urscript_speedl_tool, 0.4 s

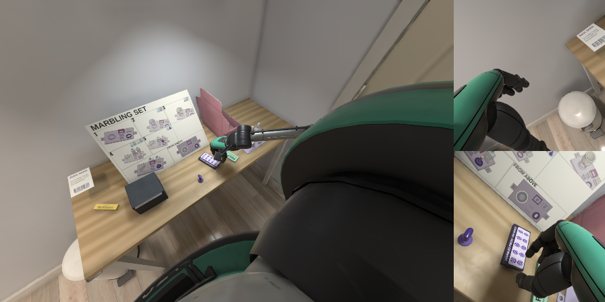R -21 541 405, 0 100 0, -73 0 69, 15, tips 15 26 125, 15 68 125, 6 44 75, -10 40 66, -22 39 60. L -606 336 -39, 0 100 0, 63 0 -78, 96, tips 15 12 123, 21 -106 124, 4 -106 125, -13 -107 122, -28 -104 102. Base. Head -39 49. Camera 639, 2 77 64, 100 -3 0

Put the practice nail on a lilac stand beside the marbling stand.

speedl(in_tool([0.198, 0.043, 0.040, 0.00, 0.00, -0.11]), a=5) # right
rq_move(215) # right
set_thumb([0.000, 0.000, 0.000]) # right
set_index([0.000, 0.000, 0.000]) # right
set_middle([0.000, 0.000, 0.000]) # right
set_ring([0.000, 0.000, 0.000]) # right
set_little([0.000, 0.000, 0.000]) # right
speedl(in_tool([0.000, 0.000, 0.000, 0.00, 0.00, 0.00]), a=5) # left
rq_move(0) # left
set_thumb([0.000, 0.000, 0.000]) # left
set_index([0.000, 0.000, 0.000]) # left
set_middle([0.000, 0.000, 0.000]) # left
set_ring([0.000, 0.000, 0.000]) # left
set_little([0.000, 0.000, 0.000]) # left
set_base([0.000, 0.000, 0.000])
set_head([0.00, 0.00])
